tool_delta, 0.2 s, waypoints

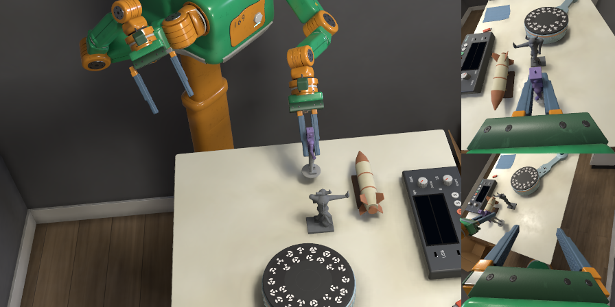R -243 1073 1200, 37 73 -57, -93 26 -26, 80. L 72 1228 1154, 4 64 -76, -100 1 -5, 15. Camera 1353, -7 72 69, 100 10 0

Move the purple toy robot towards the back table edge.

R500500500500500500500 L484582481492500506496
